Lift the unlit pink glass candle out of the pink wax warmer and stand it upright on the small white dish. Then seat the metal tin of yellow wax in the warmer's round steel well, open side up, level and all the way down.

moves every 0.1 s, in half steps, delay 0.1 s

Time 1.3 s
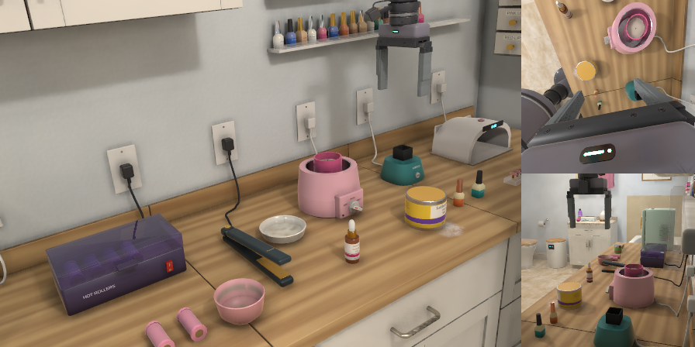C522 R580568526500600500447500585110e630462477

hold
R491506503500500502500
R475516504497502506500
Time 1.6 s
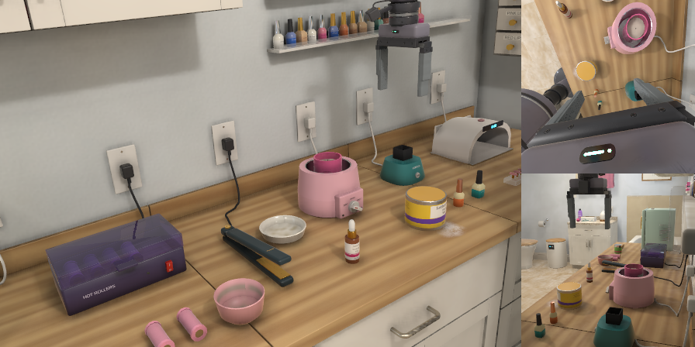C522 R580568526500600500447500585110e630462477

R456532509494504509500
R437544513491506515500
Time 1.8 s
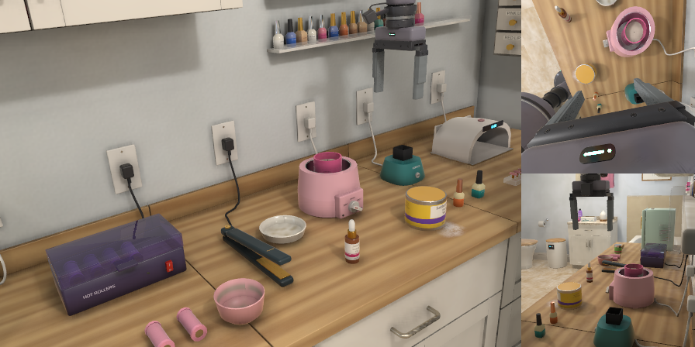C522 R576570527497600498448500585110e629463478

R426552516491508519500
R422554517490508523500
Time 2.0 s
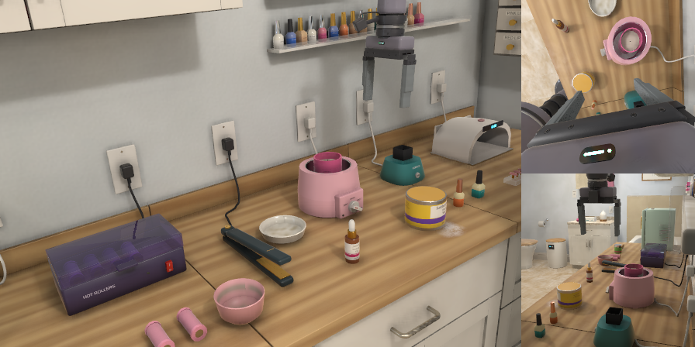C522 R569575529492600495450500587110e626469482

R420554517490508525500
R420556519490508525500
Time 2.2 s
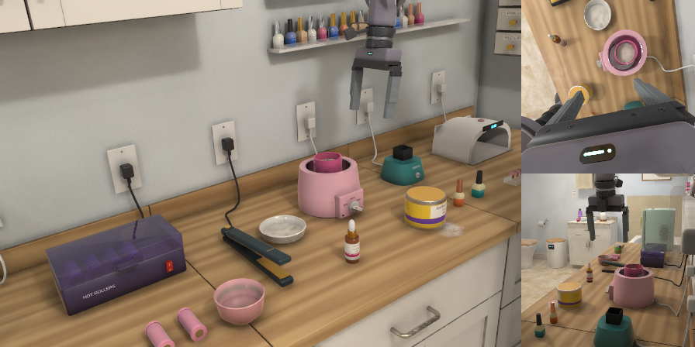C522 R560581530484598491453500588110e622476486

R422554517490508523500
R424552517492508521500
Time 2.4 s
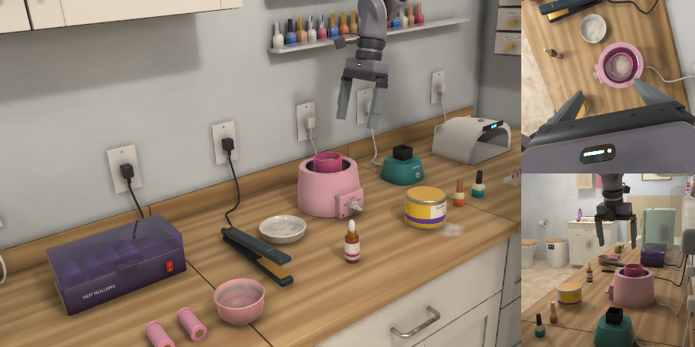C522 R552588532476596488455500589110e619484489

R433546515493508519500
R445536511493506517500
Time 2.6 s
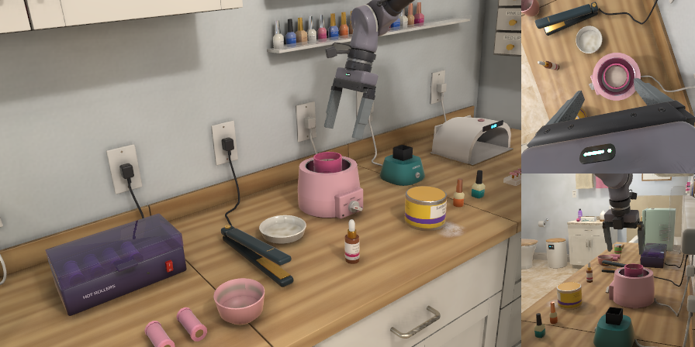C522 R544593534470594485458501591110e616493492

R462526510496504513500
R474518508
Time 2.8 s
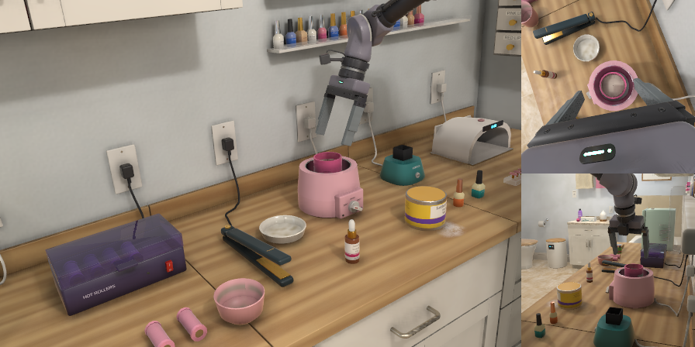C522 R538597535465592483459501591110e614500494

R485510504499502506500
hold
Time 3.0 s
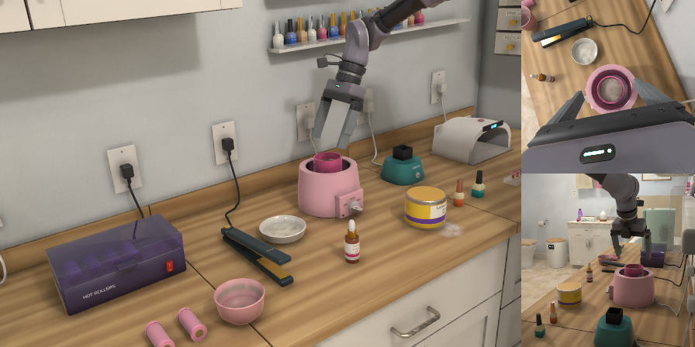C522 R536598535463591483460501592110e613505495

hold
hold
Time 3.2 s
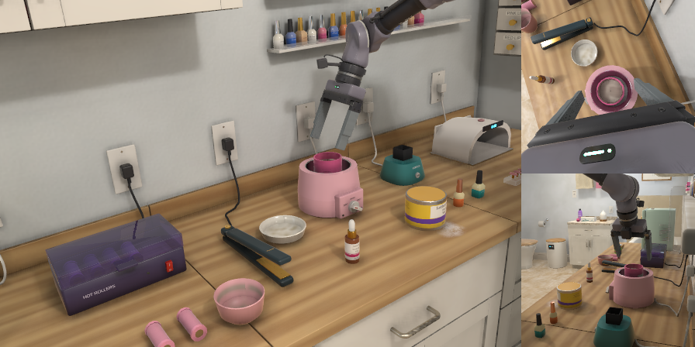C522 R536598536462591483460501592110e613505495

R500504500
R500518502
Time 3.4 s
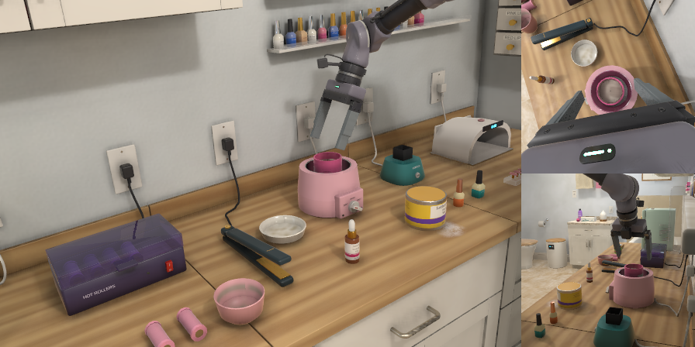C522 R536599536462591483460500592110e613505495

R500536502
R500546500
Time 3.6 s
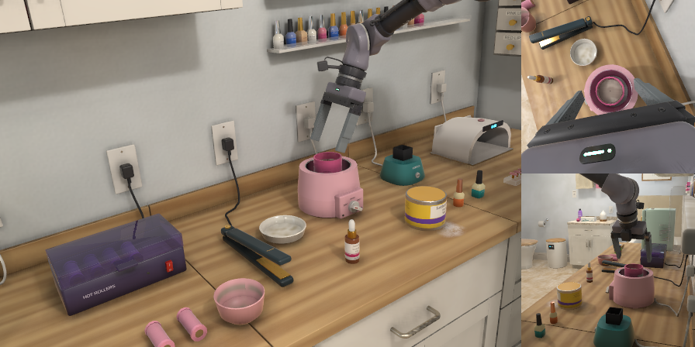C522 R536601536462591483460500592110e613506495

R500550500
R500538500
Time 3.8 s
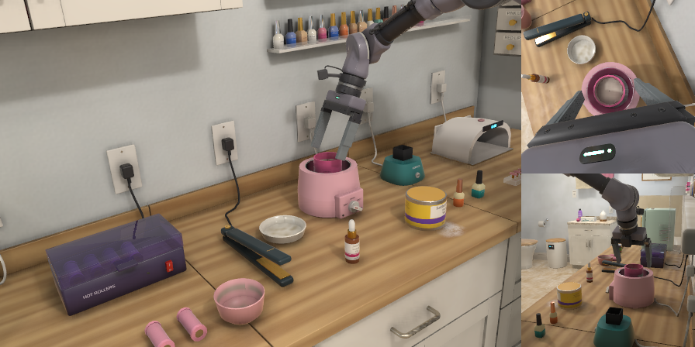C522 R536607536462591483460501592110e613510496

R500524500502500500500
hold
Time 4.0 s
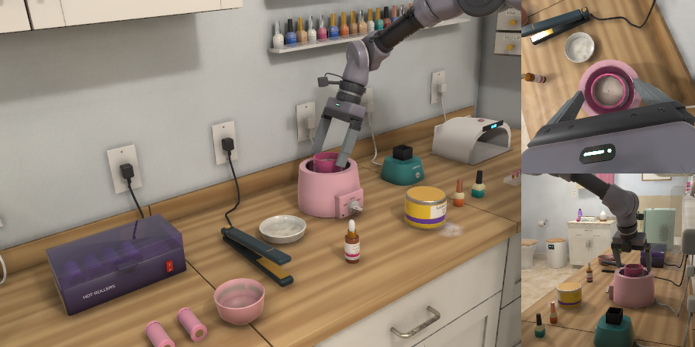C522 R536610536462591483460500592110e612513496

R500502500
hold
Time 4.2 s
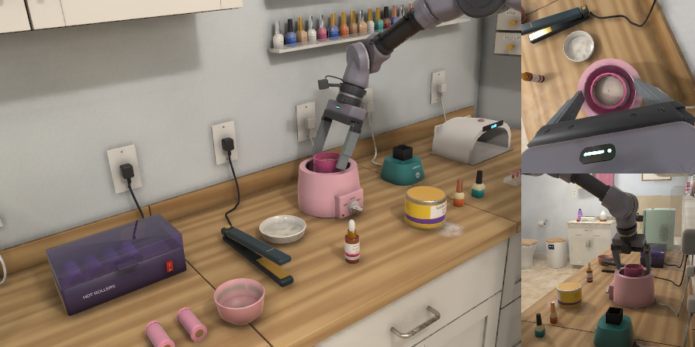C522 R536611536462591484460500592110e612514496

hold
R500500500500500500460
R500500500500500500460
R500500500500500500460
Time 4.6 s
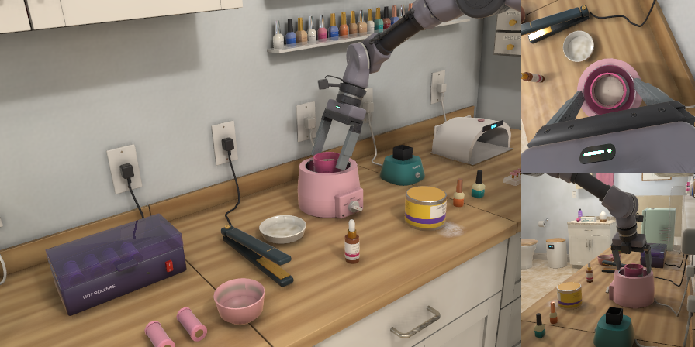C522 R536611536462591484460500592110e612514496

hold
R500500500500500500469
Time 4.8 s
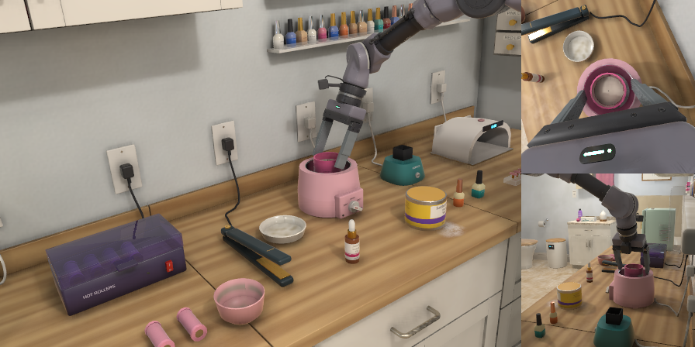C522 R536611536462591484460500592087e612514496

hold
R500498500
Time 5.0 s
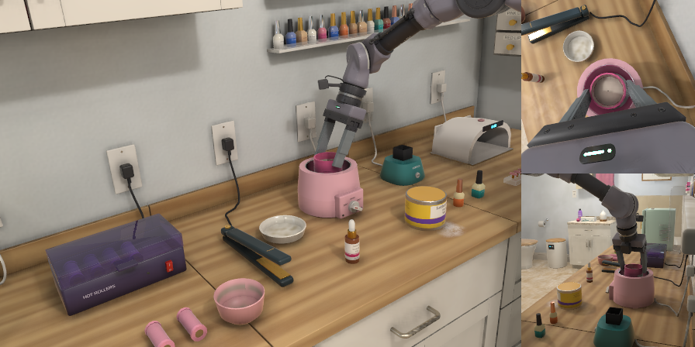C522 R536611536462591483460500592077e612514496

R500484500
R498468500500502500500
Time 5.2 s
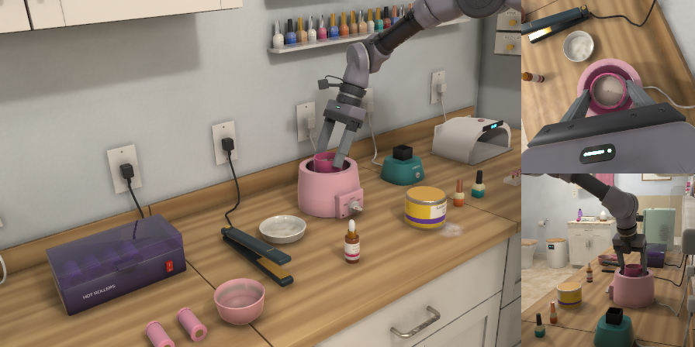C522 R536611536462591483460500592077e612514496

R500444500500504500500
R500424500500506500500
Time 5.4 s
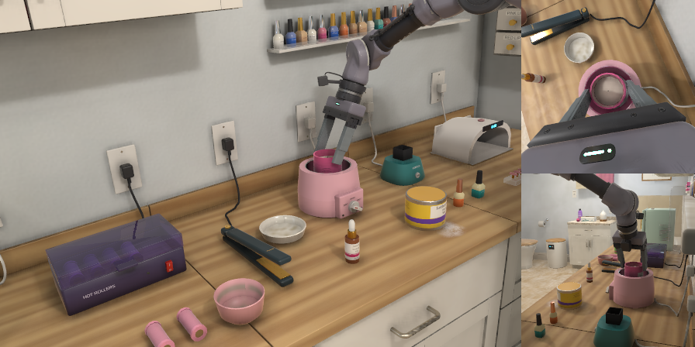C522 R536608536462591484461500592077e612511496

R497420495500508500500
R490430488500508500500
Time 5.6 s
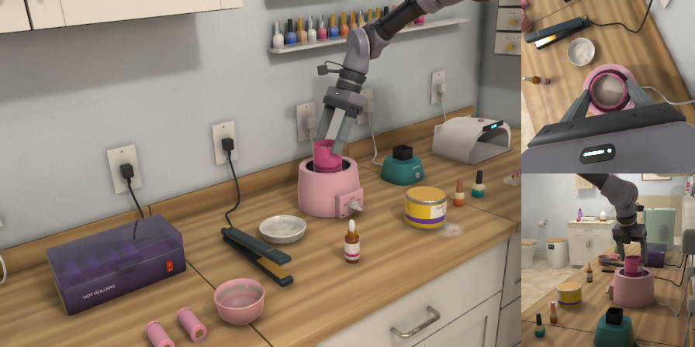C522 R536600536462591485463500593077e613505495

R471452467498510500500
R451472445498510500500
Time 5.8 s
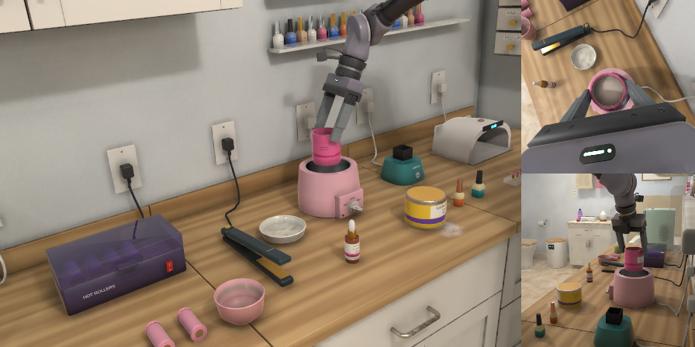C522 R535593535461591486466499594077e614498493

R437488432500510500500
R432494425500512502500
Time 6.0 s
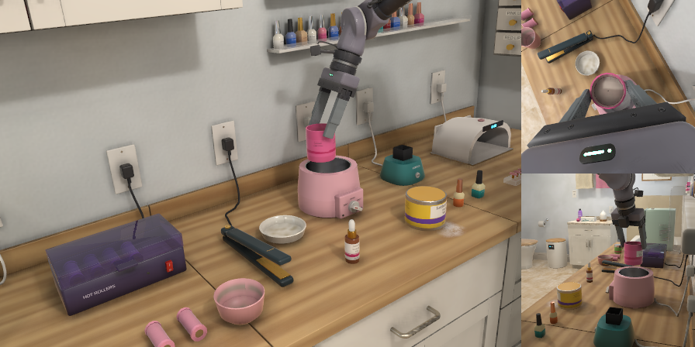C522 R529590529461591487470500595077e611496489

R432500425500512502500
R434510426500512500500
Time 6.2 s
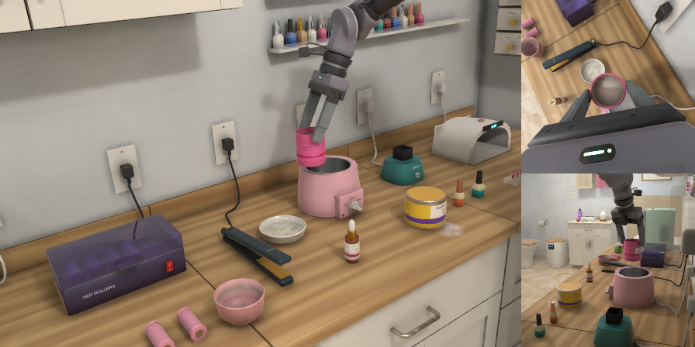C522 R522589521460591489474500597077e608495484

R437526428500512502500
R442544435500512502500
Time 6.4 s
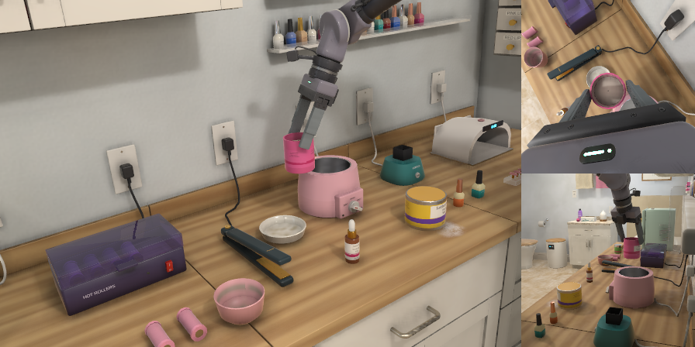C522 R514590513460591491479500598077e604497479

R454562449500512502500
R468576464500510502500
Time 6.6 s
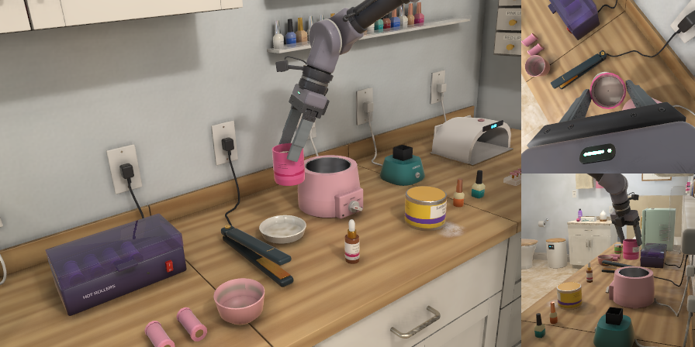C522 R508595505459591493484500599077e600501475

R481572480500508502500
R493558493500508500500
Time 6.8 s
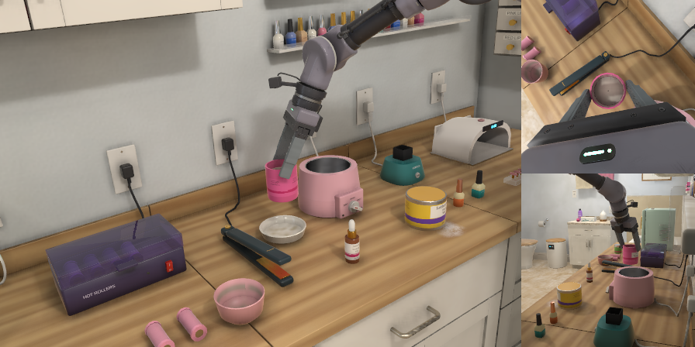C522 R504604501459591495488500599077e597508473

R498540498
R500524500
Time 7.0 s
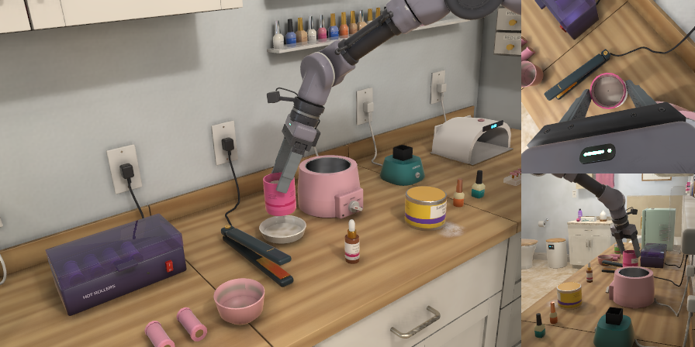C522 R503610500459591496491500600077e595513472

R502510500
hold
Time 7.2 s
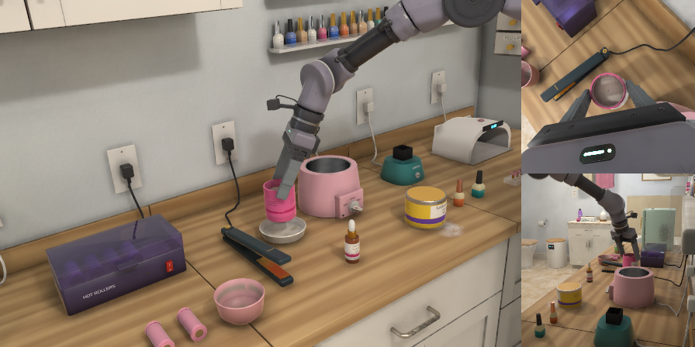C522 R502613500459591496491500600077e595515472

hold
R500500500500502500500
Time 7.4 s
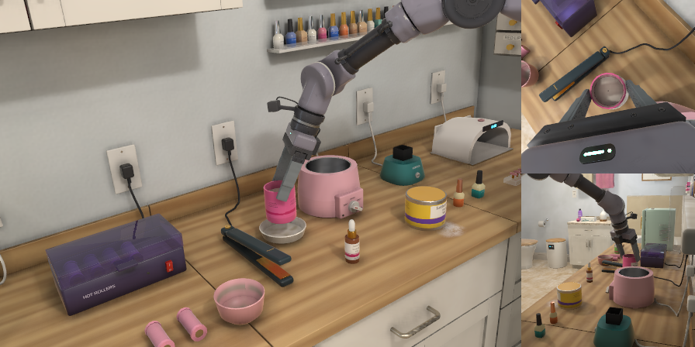C522 R503614500459591496491500600077e595516472

hold
hold
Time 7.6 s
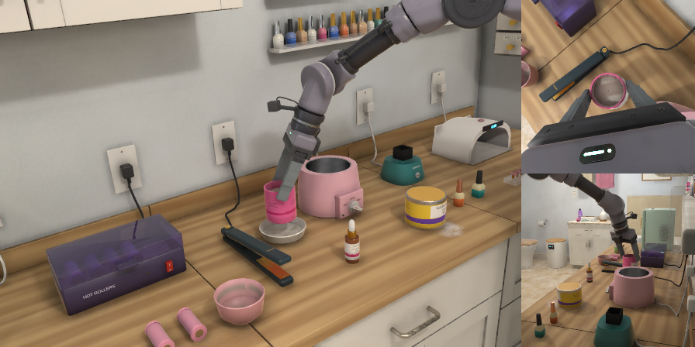C522 R503614500459591497492500600077e595516472

R502518500
R504538501
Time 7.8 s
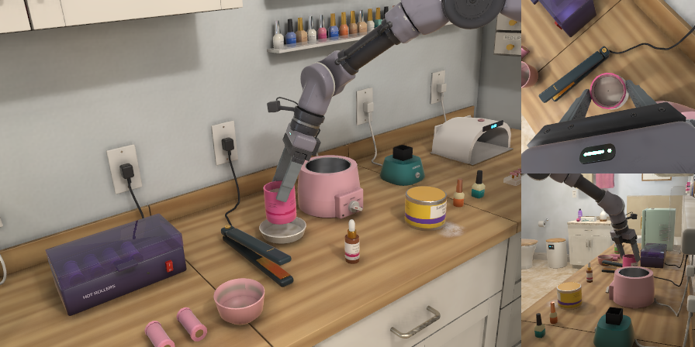C522 R503614500459591497492500600077e595516472

R502542500
R500538500
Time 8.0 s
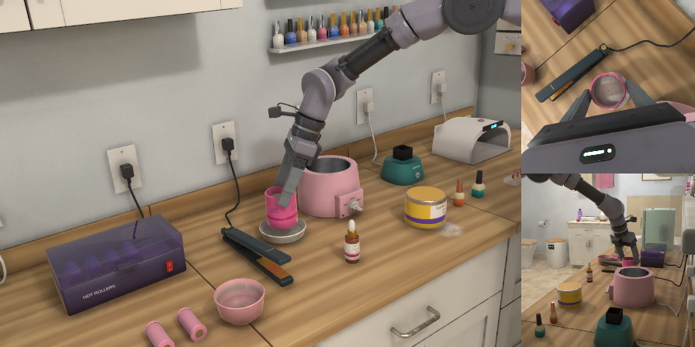C522 R503619500459591497492500600077e595519472

R500528500
R500516500
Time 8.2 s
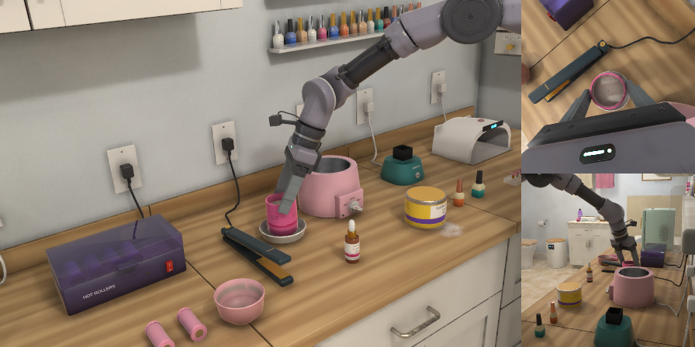C522 R503623500459591497492500600077e595523472

hold
R502502500
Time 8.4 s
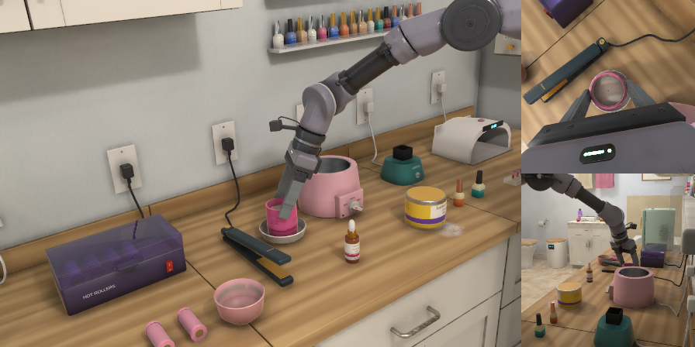C522 R503625500459591497492500600077e595525472

hold
hold
R500498500
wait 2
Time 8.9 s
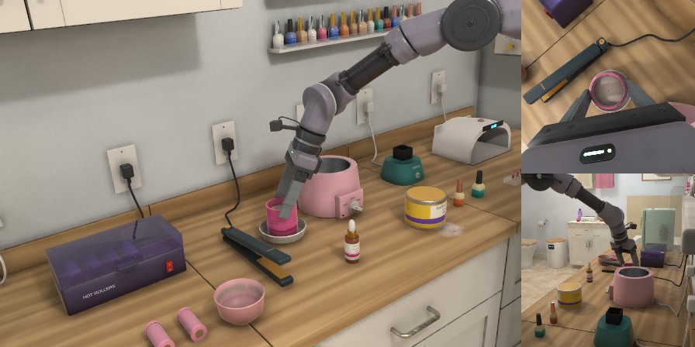C522 R503625500459591497492500600077e595525472

hold
R500500500500500500515
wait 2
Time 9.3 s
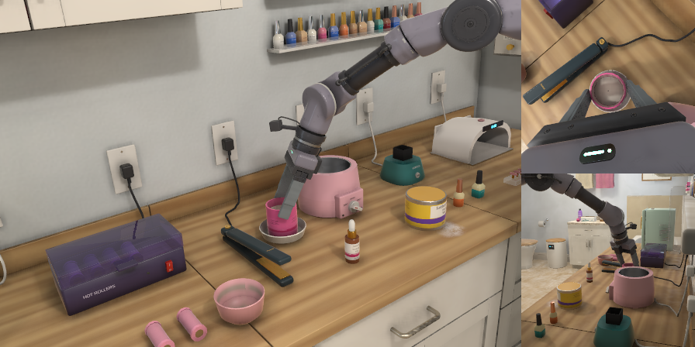C522 R503625500459591497492500600077e595525472

hold
hold
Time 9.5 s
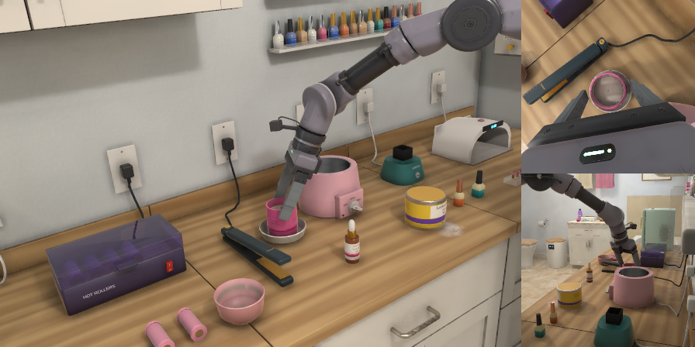C522 R503625500459591497492500600092e595525472

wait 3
R500482500500500500518
R502462500500498500500
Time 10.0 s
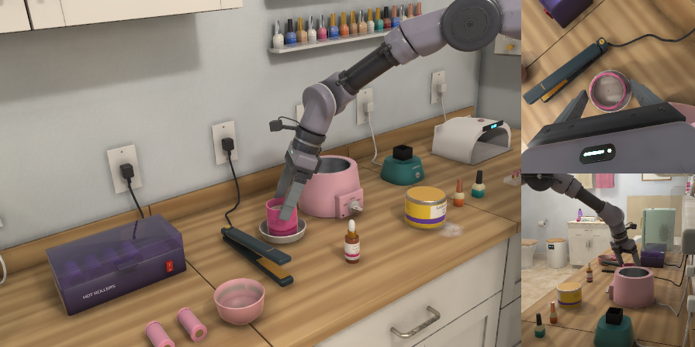C522 R503625500459591497492500600092e595525472

R506444499500494500500
R516436501500488498500
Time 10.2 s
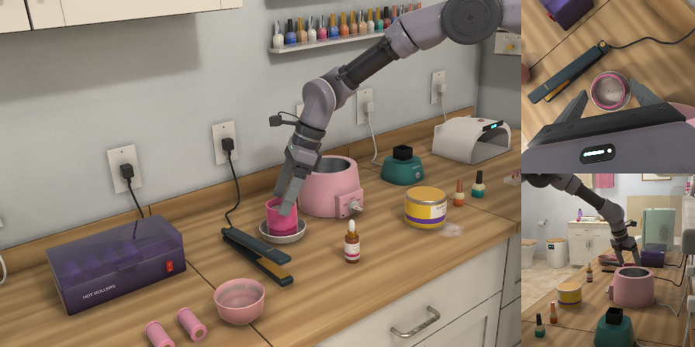C522 R503621500459591497491500600092e595521472

R544446502501484496500
R575464501501480494500
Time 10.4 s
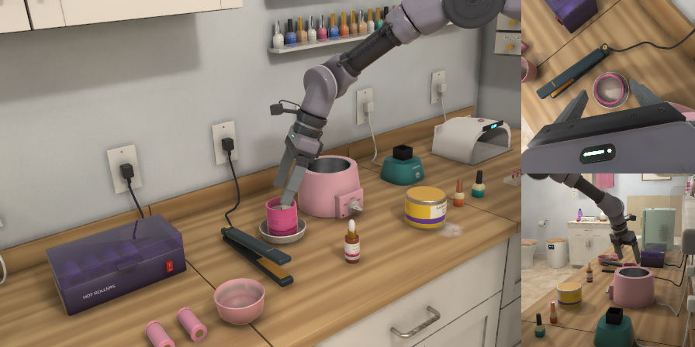C522 R505614500459591495487499599092e596514473

R595478502501478494500
R603490504501476494500
